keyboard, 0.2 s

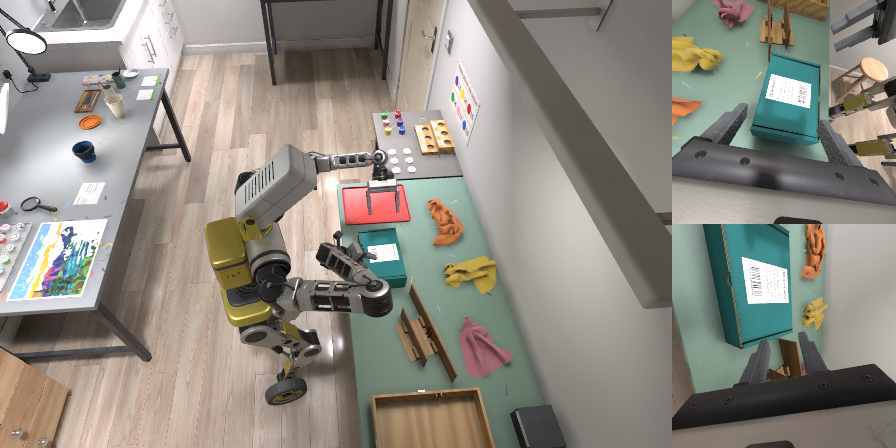R 108 1280 822, 71 65 27, 60 -76 23, 40. L 177 1275 1053, 8 64 -76, -99 0 -10, 98. Base. Camera 1458, -1 79 61, 100 1 0

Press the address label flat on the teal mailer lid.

esc
